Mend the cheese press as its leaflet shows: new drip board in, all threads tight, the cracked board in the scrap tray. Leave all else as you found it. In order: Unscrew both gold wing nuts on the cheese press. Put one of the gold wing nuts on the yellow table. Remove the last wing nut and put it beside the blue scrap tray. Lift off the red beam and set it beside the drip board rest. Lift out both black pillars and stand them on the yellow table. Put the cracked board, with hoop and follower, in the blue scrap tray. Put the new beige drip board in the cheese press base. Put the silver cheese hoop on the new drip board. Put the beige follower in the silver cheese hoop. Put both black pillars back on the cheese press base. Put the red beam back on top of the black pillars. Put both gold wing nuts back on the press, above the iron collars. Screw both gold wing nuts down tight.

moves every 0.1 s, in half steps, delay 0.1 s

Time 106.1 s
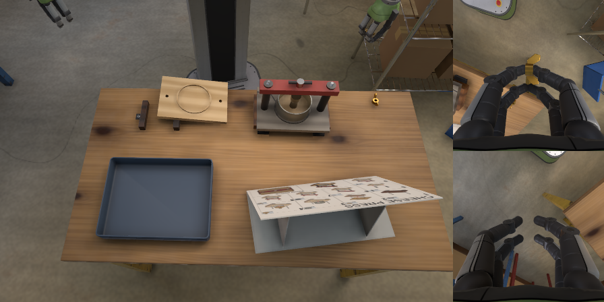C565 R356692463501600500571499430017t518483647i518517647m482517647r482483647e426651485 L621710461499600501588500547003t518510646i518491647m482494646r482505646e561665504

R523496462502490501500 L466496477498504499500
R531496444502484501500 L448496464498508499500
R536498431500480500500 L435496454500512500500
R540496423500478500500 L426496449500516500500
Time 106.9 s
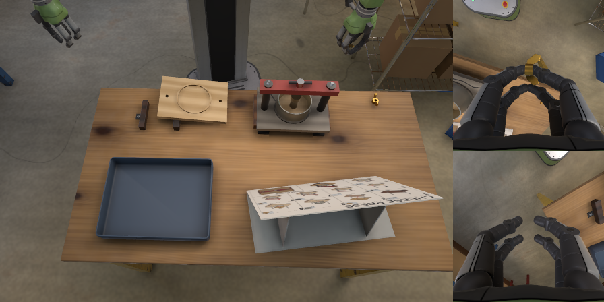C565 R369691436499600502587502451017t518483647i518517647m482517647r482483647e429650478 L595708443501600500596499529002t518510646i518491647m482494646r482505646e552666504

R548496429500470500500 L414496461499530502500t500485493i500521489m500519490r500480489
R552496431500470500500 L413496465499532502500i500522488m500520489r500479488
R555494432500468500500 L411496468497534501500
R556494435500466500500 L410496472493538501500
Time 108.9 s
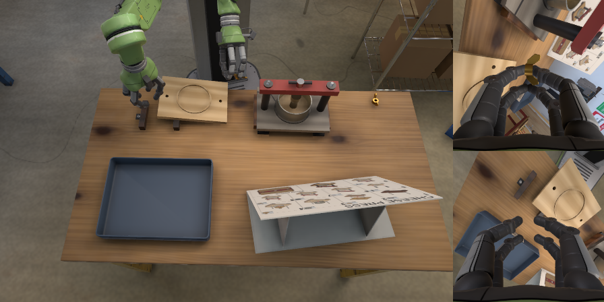C565 R444688381494600508570499571017t518483647i518517647m482517647r482483647e449641451 L497708412508556418536422450001t518509646i518492647m482494645r482504646e545680518

R586498483503468499500 L449510421459514469500
R587498481503468497500 L460510415458512471500
R587496481502470496500 L467508414459510474500
R588498483502472496500 L475508415466506479500
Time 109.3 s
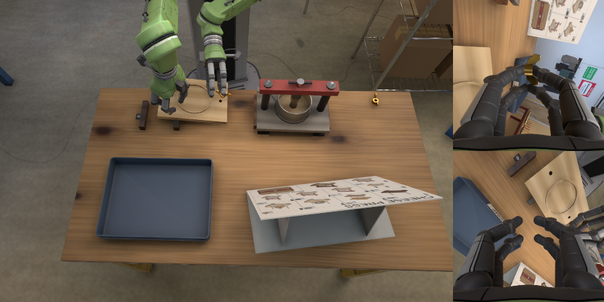C565 R460688377493599509553496584017t518483647i518517647m482517647r482483647e455639447 L487709397509531405516406470001t518509646i518492647m482494645r482504646e537682510

R586500487502472496500 L482506420470504483500
R585506489501474498500 L491504435479504489500
R586514493501476498500 L497502455486502492500
R582524501501478498500 L501500477
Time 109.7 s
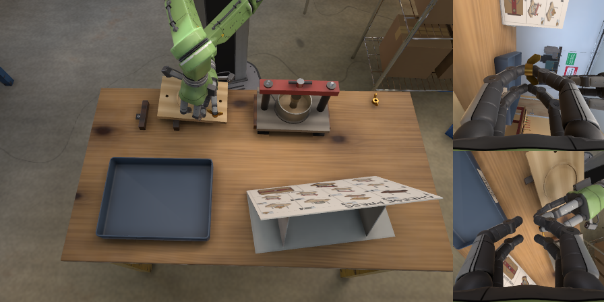C565 R481690372492599510533493594017t518483647i518517647m482517647r482483647e465637440 L482710379507508401502400493001t518509646i518492647m482494645r482504646e525680495

R578528505501480498500 Lt500488494i500519491m500517491r500483491
R562526507501484498500 Lt500492497i500512495m500511495r500489495
R543520507501488498500 Lt500494497i500510496m500508496r500492496
R522512505
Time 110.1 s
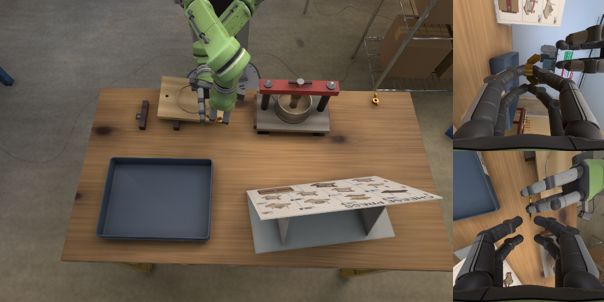C565 R496695372491599510519491598017t518483647i518517647m482517647r482483647e472639437 L482710377508506400501400494002t518510646i518491647m482494646r482505646e525680494

Lm500509496
hold
hold
hold
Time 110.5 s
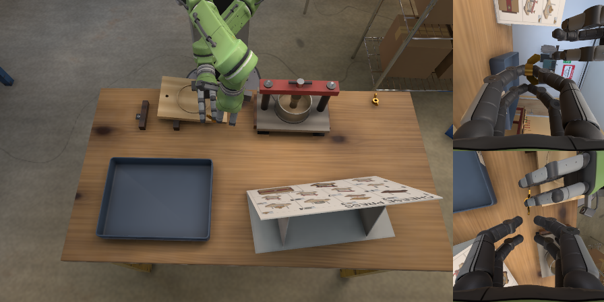C565 R497697372492599510518491598017t518483647i518517647m482517647r482483647e472639437 L482710377508506400501400494002t518510646i518491647m482493646r482505646e525680494

hold
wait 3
R503498503
hold
hold
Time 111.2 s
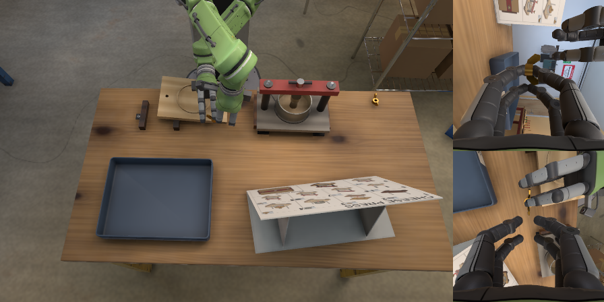C565 R498697373492599510518491598017t518483647i518517647m482517647r482483647e472639437 L482710377508506400501400494002t518510646i518491647m482493646r482505646e525680494

hold
R498506504500502500500 Le496486494
R498514504500506500500
R498516506501508498500
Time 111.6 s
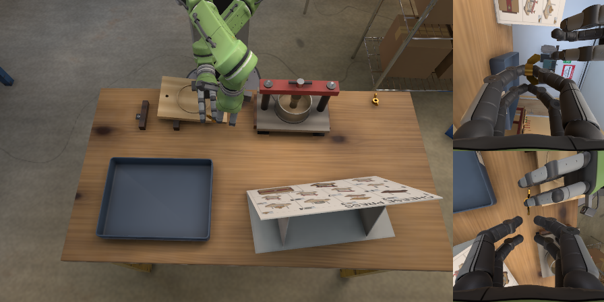C565 R497698373492599510520491598017t518483647i518517647m482517647r482483647e472639437 L482710377508506400501400494002t518510646i518491647m482493646r482505646e524678494

R498518506501508498500
R498522506
R498528506
R498528506
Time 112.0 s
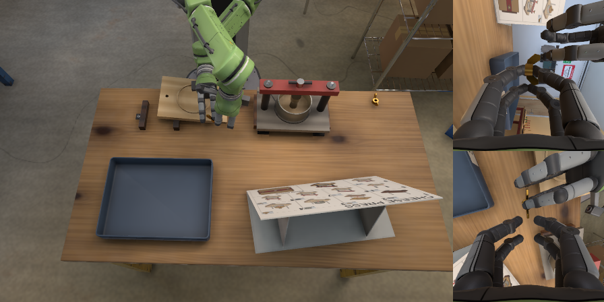C565 R497703373493599511523490597017t518483647i518517647m482517647r482483647e471643438 L482710377508506400501400494002t518510646i518491647m482493646r482505646e524678494

R499524506
R500512504
hold
hold
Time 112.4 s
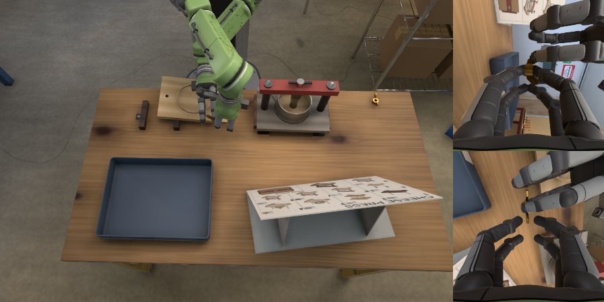C565 R497707373493599511523491597017t518483647i518517647m482517647r482483647e471644438 L482710377508506400501400494002t518510646i518491647m482493646r482505646e524678494

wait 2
Rt500505500i500495500m500495500r500506500
hold
Rt500505500i500494500m500495500r500506500
Rt500505500i500494500m500495500r500506500
Rt500505500i500494500m500495500r500506500
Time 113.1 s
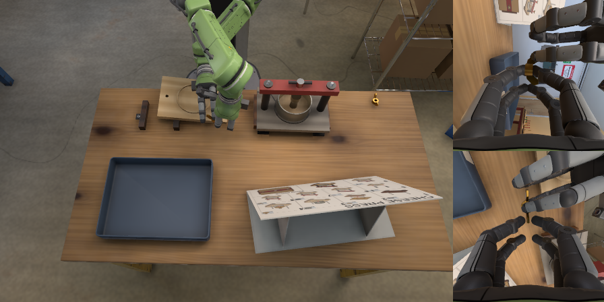C565 R497707373493599511523491597007t518489647i518511647m482513647r482488647e471644438 L482710377508506400501400494002t518510646i518491647m482493646r482505646e524678494

Rt500505500i500494500m500495500r500506500
Rt500501500i500499500m500495500r500505500
Rt500502499i500496498m500498499r500503499
R500500504t500508496i500488494m500491495r500510494
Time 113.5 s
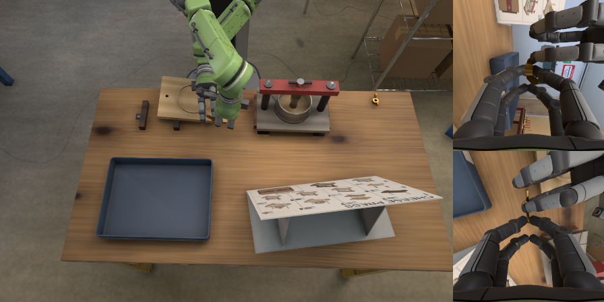C565 R497707373493599511523491597002t519491648i518509648m482508647r482494648e471644438 L482710377508506400501400494002t518510646i518491647m482493646r482505646e524678494

Rt500514493i500480490m500483491r500518490
Rt500518491i500476487m500478488r500522487
hold
Rt500516492
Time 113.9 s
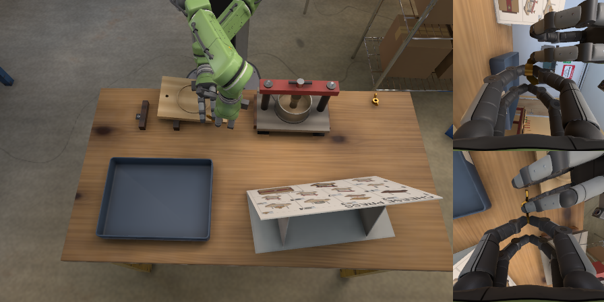C565 R497707374493599511523491597000t518493647i518507647m482506646r482496646e471645438 L482710377508506400501400494002t518510646i518491647m482493646r482505646e524678494

Rm500480489
hold
Lt500494498i500511495
hold
Lt500497499i500506498m500505498r500495498
Lt500500499i500500501m500501500r500499500
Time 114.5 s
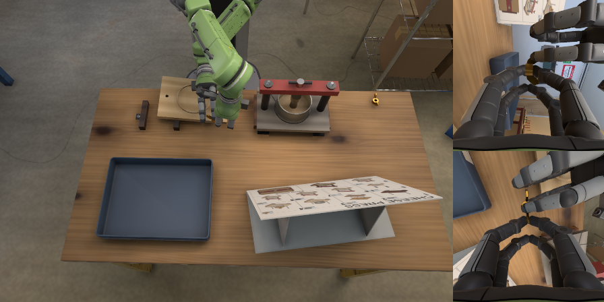C565 R497707374493599511523491597000t518493646i518507647m482506646r482496646e471645438 L482710377508506400501400494003t518510646i518492647m482493646r482505646e524678494

Lt500501500i500499500m500499500r500501500
Lt500502500i500498500m500498500r500502500
Lt500502500i500498499m500498499r500502499
Lt500503500i500497500m500497500r500503500
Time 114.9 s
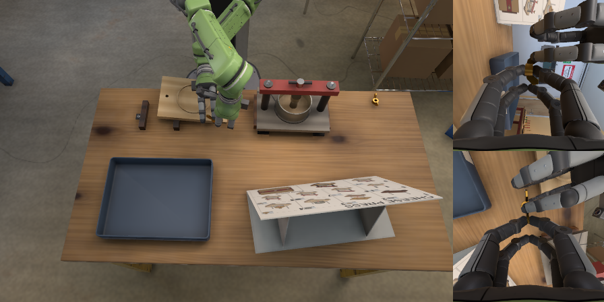C565 R497707374493599511523491597000t518493646i518507647m482506646r482496646e471645438 L482710377508506400501400494007t518512646i518489647m482492646r482507646e524678494

Lt500509500i500489499m500490500r500512500
Lt500512500i500484499m500486501r500516501
Lt500508501i500489500
Li500495500
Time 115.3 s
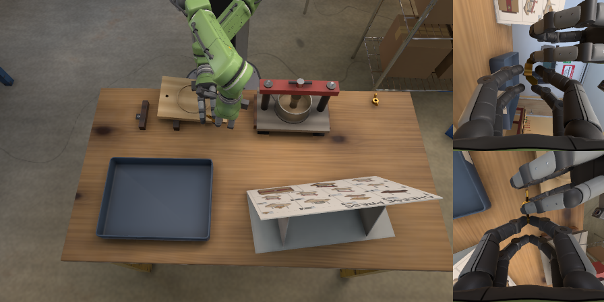C565 R497707374493599511523491597000t518493646i518507647m482506646r482496646e471645438 L482710377508506400501400494028t518522646i518478646m482481646r482519646e524678494

hold
Lm500498500
Lm500499500
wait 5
L501498507
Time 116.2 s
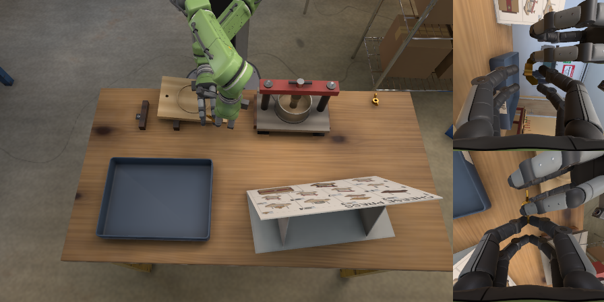C565 R497707374493599511523491597000t518493646i518507647m482506646r482496646e471645438 L482710377508506400501400494032t518524647i518476647m482476647r482524647e524678494

L501498513
L499498523
L497496533
L498494545502500501500
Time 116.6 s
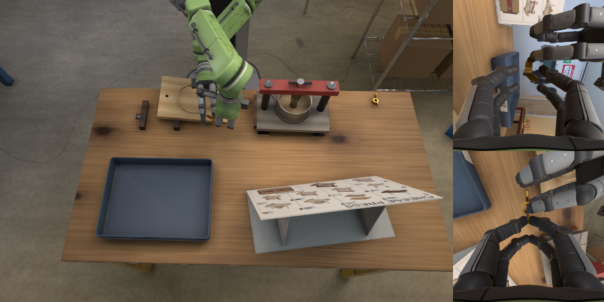C565 R497707374493599511523491597000t518493646i518507647m482506646r482496646e471645438 L482710381508506400500400494032t518524647i518476647m482476647r482524647e526679497

L500492555505500504500
L508494547512498507500
L519496528520498513500
L527494529527496518500
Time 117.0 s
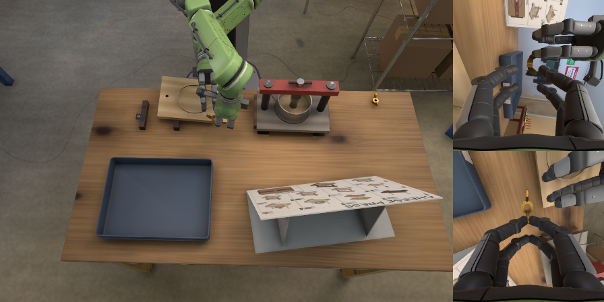C565 R497707374493599511523491597000t518493646i518507647m482506646r482496646e471645438 L484709390508516402506401485032t518524647i518476647m482476647r482524647e532681505

L531490559534494523500
R501504498499502502500 L536488583538492527500
R505516493 L543488586540490528500
R510528487497502501500 L553488579539486530500
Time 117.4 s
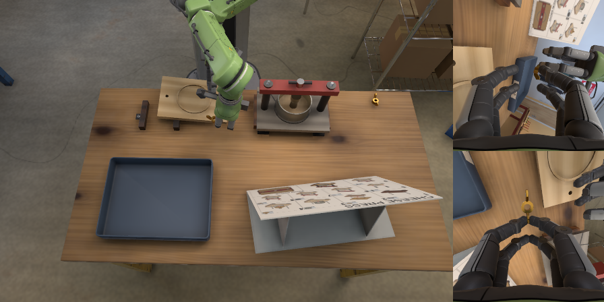C565 R497709373493599511524491597000t518493646i518507647m482506646r482496646e472645437 L492708405507544410525412459032t518523647i518476647m482476647r482524647e543680515

R511538479496504500500 L562490573539482532500
R510544476493506501500 L571492563540478533500
R510546478493506501500 L578492551541476531500
R507546483493506501500 L584492543539472530500
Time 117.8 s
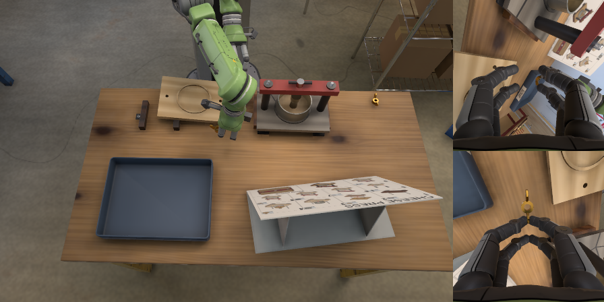C565 R499718368492599509527494596000t518493646i518507647m482506646r482496646e474646433 L507707419505570428550436442032t518523647i518476647m482476647r482524647e550676524

R506548487491506501500 L588494538539466530500
R504550491491506501500 L593496531541464526500
R502550494494504499500 L596498526542462525500
R501544498494504499500 L597498518542460523500
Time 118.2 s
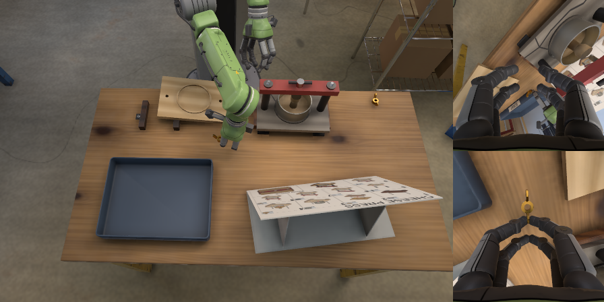C565 R500729365491599505531498595000t518493646i518507647m482506646r482496646e476647431 L526707426503588453575467443032t518523647i518476647m482476647r482524647e547674526

R500536500 L597498513543456521500
R499524502 L598498510543454516500
L600500510541454511500
R499500502 L597498511532462507500
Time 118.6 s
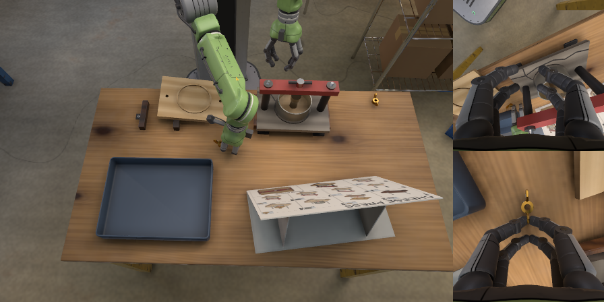C565 R500735365491600503532500595000t518493646i518507647m482506646r482496646e476648430 L544707428500598479591491460032t518523647i518476647m482476647r482524647e544671517

L592494514520470504500
L591490515511474500500
L593490516507474499500
L592488514506474501500
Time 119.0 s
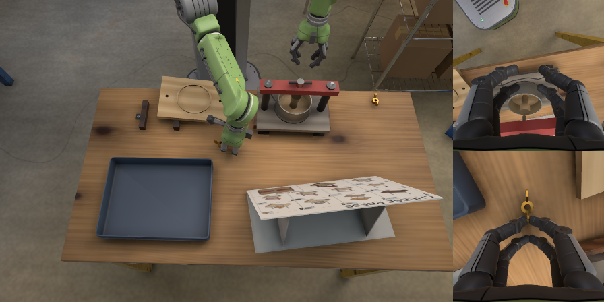C565 R500735365491600503532500595000t518493646i518507647m482506646r482496646e476648430 L566705431499600492598499482032t518523647i518476647m482476647r482524647e547666507

L593486512506472501500
L593486507507470499500
L592484505507472499500
L589484506507476499500
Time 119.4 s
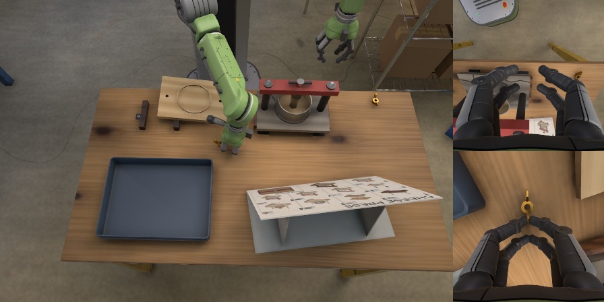C565 R500735365491600503532500595000t518493646i518507647m482506646r482496646e476648430 L586702432499600497600501503032t518523647i518476647m482476647r482524647e553663500

L585484506505480498500
L564486504503486499500
L529492504501492498500
hold
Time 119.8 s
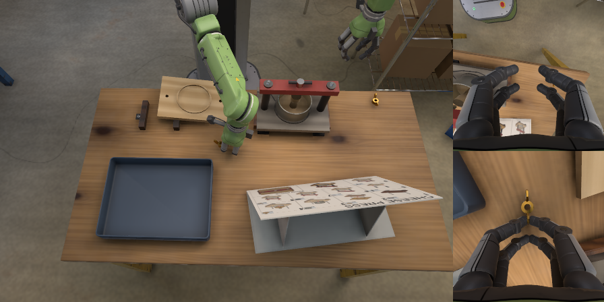C565 R501735365491600503532500595000t518493646i518507647m482506646r482496646e476648430 L600700433499600499599501514032t518523647i518476647m482476647r482524647e559660495

L495498502501500498500
hold
hold
hold
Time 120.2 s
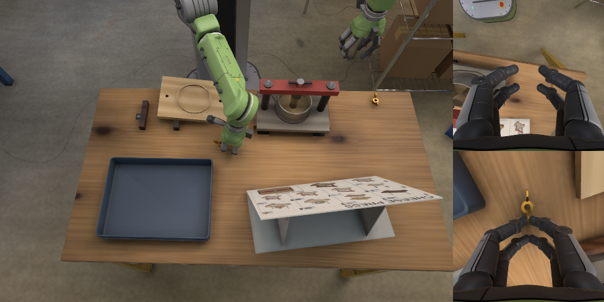C565 R500735365491600503532500595000t518493646i518507647m482506646r482496646e476648430 L600700433500600500599500514032t518523647i518476647m482476647r482524647e559660495

hold
hold
hold
R495496502
hold
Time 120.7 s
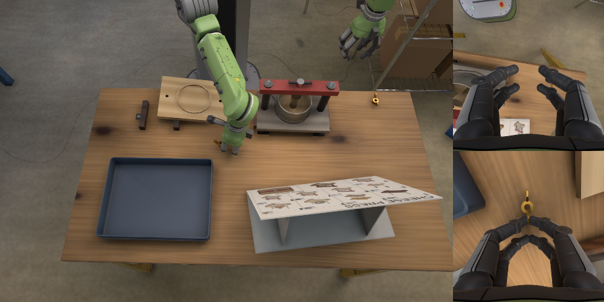C565 R501735365491600503532500595000t518493646i518507647m482506646r482496646e476648430 L600700433500600500599500514032t518523647i518476647m482476647r482524647e559660495

R497498503
hold
hold
R498504504499500502500
R498512504
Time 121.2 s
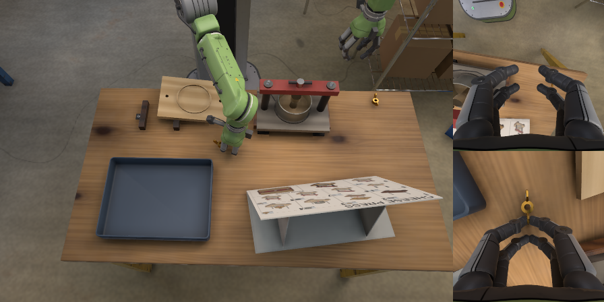C565 R500735365491600503532500595000t518493646i518507647m482506646r482496646e476648430 L600700433500600500599500514032t518523647i518476647m482476647r482524647e559660495

R498514504
R498510504
R497504503
hold
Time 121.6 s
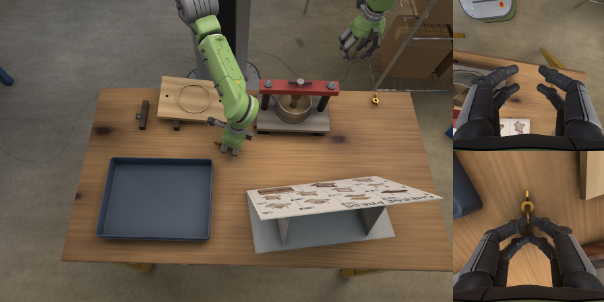C565 R500738365490599503532500595000t518493646i518507646m482506646r482496646e477647429 L600700433500600500599500514032t518523647i518476647m482476647r482524647e559660495

hold
Rt500509496i500488495m500489495r500511495
R497498503t500501500i500499500m500499500r500501500
Rt500499500i500501500m500501500r500499500
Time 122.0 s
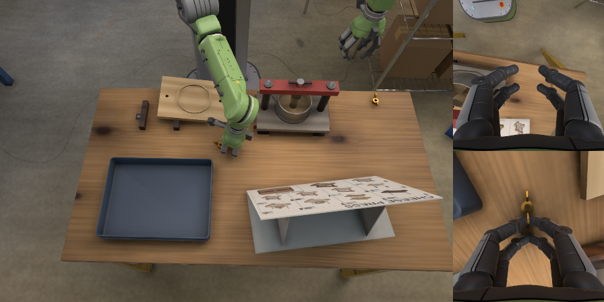C565 R500738365490599503532500595000t518493647i518507647m482506646r482495646e477646429 L600700433500600500599500514032t518523647i518476647m482476647r482524647e559660495

Rt500498500i500501500m500501500r500499500
R498498504t500498499i500502499m500502499r500498499
R498492504t500497499i500502499m500502499r500498499
R498466504500500500500t500492500i500509500m500508500r500490500
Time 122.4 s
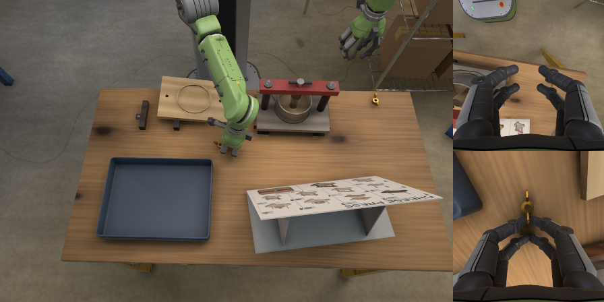C565 R500738365490599503532500595003t518490647i518509647m482509646r482493646e477647429 L600700433500600500599500514032t518523647i518476647m482476647r482524647e559660495

R498438504t500487500i500513500m500514501r500485501
R500416504501498498500t500484500i500517500m500519501r500481501
R503402508501494498500t500483500i500518500m500520501r500480500
R508398512501492498500t500485500i500516500m500517500r500483500
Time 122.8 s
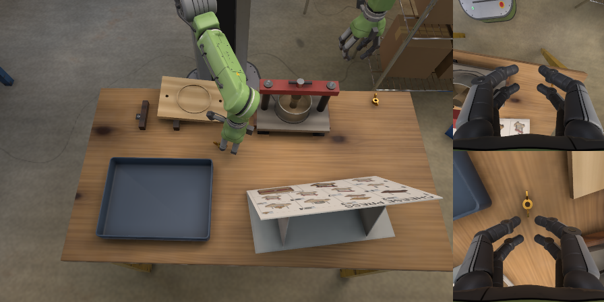C565 R501724365491600503531500595032t518475646i518523646m482524646r482477647e475648434 L600700433500600500599500514032t518523647i518476647m482476647r482524647e559660495

R516398518501490498500t500491500m500510500
R528404525502488496500
R540412534502488496500
R551424544502488496500e521464518 Le501502498
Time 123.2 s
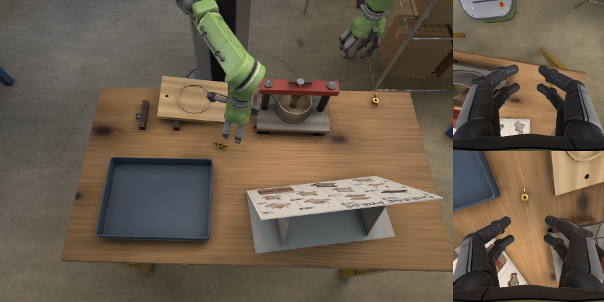C565 R505703369494600501524500597056t518463647i518536646m482536647r482464647e476644438 L600700433500600500599500514032t518523647i518476647m482476647r482524647e559660495

R560438552502488496500r500499500
R569454558502488496500
R573466562502488496500
R575470563500488496500
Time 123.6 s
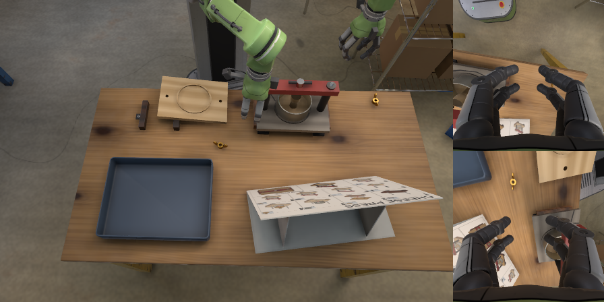C565 R520691380496600501515500599057t518463647i518536646m482536647r482463647e481640444 L600700433500600500599500514032t518523647i518476647m482476647r482524647e559660495

R577472564500488496500
R575476563502490496500
R572480560501492498500
R558490551501494498500
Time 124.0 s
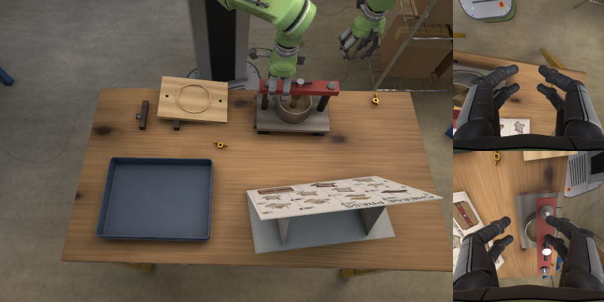C565 R537686392499600500507500600057t518463647i518536646m482536647r482463647e488639450 L600700433500600500599500514032t518523647i518476647m482476647r482524647e559660495

R542500538499494497500
R522502520 L497498501
hold
hold
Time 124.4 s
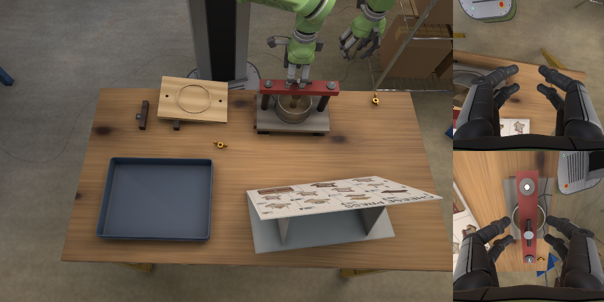C565 R545686399499600499504501600057t518463647i518536646m482536647r482463647e491639452 L600700433500600500599500514032t518523647i518476647m482476647r482524647e559660495

R495498502
hold
hold
R497516501501500498500
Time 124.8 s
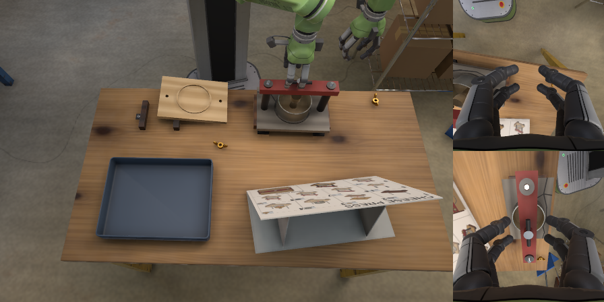C565 R545686399500600499504501600057t518463647i518536646m482536647r482463647e491639452 L600700433500600500599500514032t518523647i518476647m482476647r482524647e559660495

R496536498
R494550499503500499500
R496552500
R497544501
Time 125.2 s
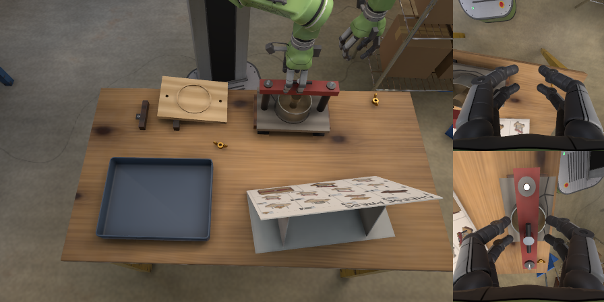C565 R545694399500600501504499600057t518463647i518536646m482536647r482463647e490644452 L600700433500600500599500514032t518523647i518476647m482476647r482524647e559660495

R497528501
R497512503
R497504503
hold
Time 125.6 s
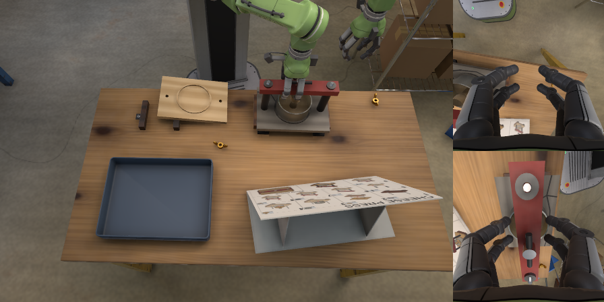C565 R545699398500600501504499600057t518463647i518536646m482536647r482463647e490646452 L600700433500600500599500514032t518523647i518476647m482476647r482524647e559660495

hold
Rt500503500i500497500m500497500r500503500
Rt500505500i500495500m500495500r500505500
Rt500505500
Rt500505500i500495500m500495500r500505500
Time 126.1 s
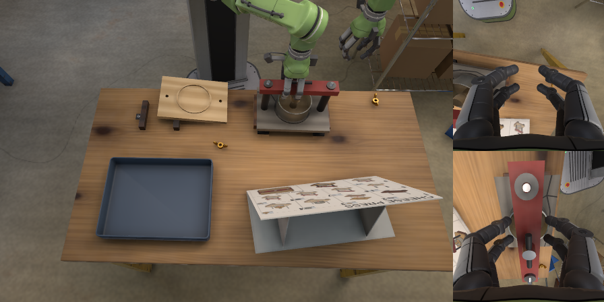C565 R545700398500600501504499600051t518467647i518534646m482534647r482466647e490646452 L600700433500600500599500514032t518523647i518476647m482476647r482524647e559660495

Rt500505500i500495500m500495500r500505500
Rt500505500i500495500m500495500r500505500
Rt500505500i500495500m500495500r500505500
Rt500505500i500495500m500495500r500505500
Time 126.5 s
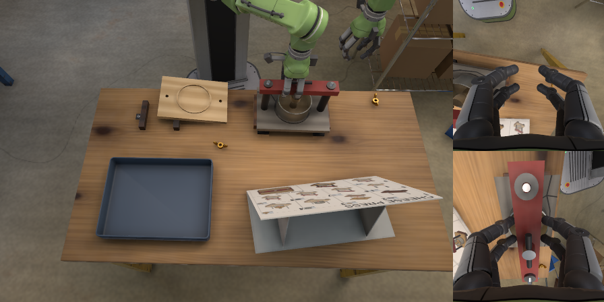C565 R545700398500600501504499600040t518472647i518528646m482528647r482471647e490646452 L600700433500600500599500514032t518523647i518476647m482476647r482524647e559660495

Rt500500499i500495500m500495500r500505500
Rt500506498i500491498m500491498r500509498
Rt500521493i500472489m500471489r500528489
Rt500534485i500456476m500456476r500545476
R497496501t500537481i500452470m500451470r500549470
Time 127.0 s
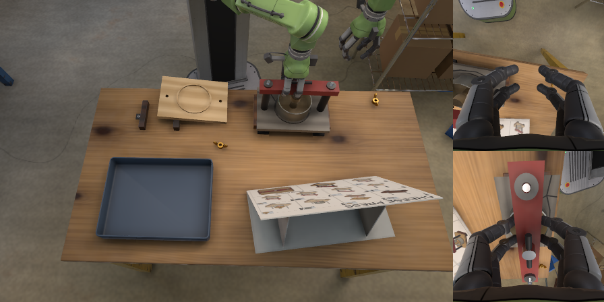C565 R545700398500600501504499600033t518475646i518525646m482525646r482475646e490646452 L600700433500600500599500514032t518523647i518476647m482476647r482524647e559660495

R497484501i500452471r500548471
R497468501t500535482
R497448503
R497432503
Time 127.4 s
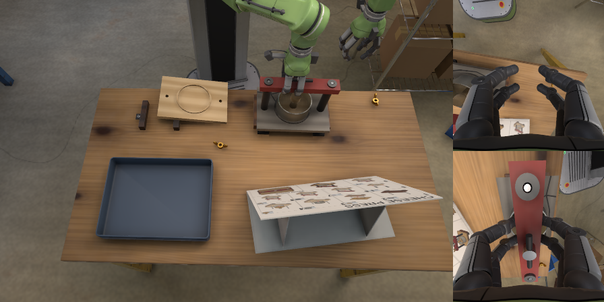C565 R545694398500600501504499600033t519476646i518525646m482525646r482476646e490644452 L600700433500600500599500514032t518523647i518476647m482476647r482524647e559660495

R493428501
R485432500500502500500
R472446499
R460462498500502500500
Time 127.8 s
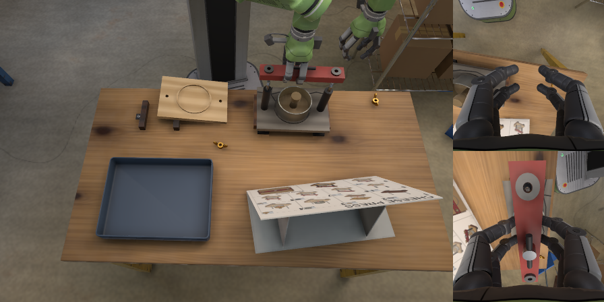C565 R542681398500600500505500600033t519476646i518525646m482525646r482476646e489637452 L600700433500600500599500514032t518523647i518476647m482476647r482524647e559660495

R445478496
R433494495500502500500
R418510493500504500500
R408522491502504501500
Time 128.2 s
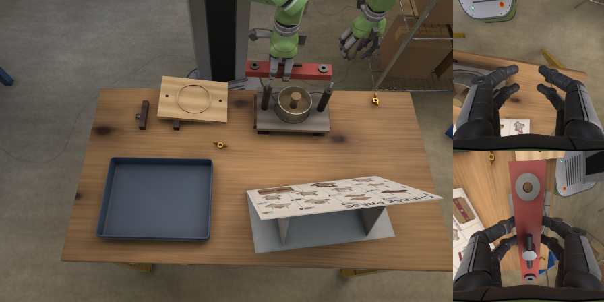C565 R529679397501600500507500600033t519476646i518525646m482525646r482476646e480639454 L600700433500600500599500514032t518523647i518476647m482476647r482524647e559660495

R402530490502504501500
R398534489500506500500
R397536491500506500500
R399536491502506501500
